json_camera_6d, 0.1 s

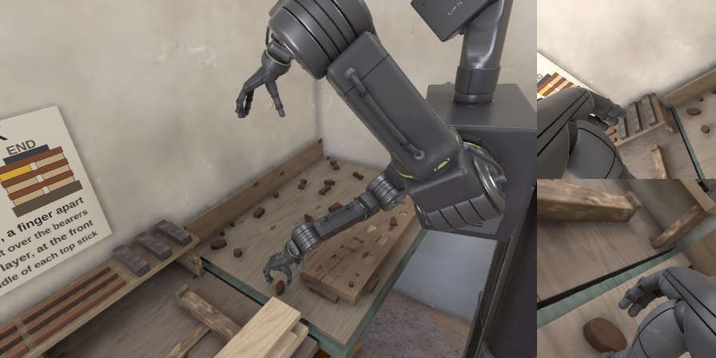R 35 325 1028, 11 88 47, -95 -5 32, 46, tips 12 10 105, 20 68 105, 5 69 105, -8 34 56, -18 33 50. L -13 -161 782, 12 87 47, 90 11 -42, 81, tips 13 10 103, 18 -89 104, 3 -90 105, -11 -90 102, -24 -88 86. Base. Camera 837, -11 -87 -47
{"right": {"position": [0.035, 0.325, 1.028], "rotation": [-0.305, 0.481, -0.822, -0.946, -0.051, 0.321], "gripper": 0.046, "thumb": [0.012, 0.010, 0.105], "index": [0.020, 0.068, 0.105], "middle": [0.005, 0.069, 0.105], "ring": [-0.008, 0.034, 0.056], "little": [-0.018, 0.033, 0.050]}, "left": {"position": [-0.013, -0.161, 0.782], "rotation": [0.421, -0.475, 0.773, 0.900, 0.110, -0.422], "gripper": 0.081, "thumb": [0.013, 0.010, 0.103], "index": [0.018, -0.089, 0.104], "middle": [0.003, -0.090, 0.105], "ring": [-0.011, -0.090, 0.102], "little": [-0.024, -0.088, 0.086]}, "base": [0.000, 0.000, 0.000]}

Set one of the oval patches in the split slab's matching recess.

{"right": {"position": [0.036, 0.333, 1.033], "rotation": [-0.305, 0.482, -0.822, -0.946, -0.052, 0.320], "gripper": 0.044, "thumb": [0.012, 0.012, 0.105], "index": [0.020, 0.067, 0.105], "middle": [0.005, 0.068, 0.105], "ring": [-0.008, 0.034, 0.055], "little": [-0.018, 0.033, 0.049]}, "left": {"position": [-0.014, -0.161, 0.782], "rotation": [0.421, -0.474, 0.774, 0.900, 0.110, -0.422], "gripper": 0.081, "thumb": [0.013, 0.010, 0.103], "index": [0.018, -0.089, 0.104], "middle": [0.003, -0.090, 0.105], "ring": [-0.011, -0.090, 0.102], "little": [-0.024, -0.088, 0.086]}, "base": [0.000, 0.000, 0.000]}
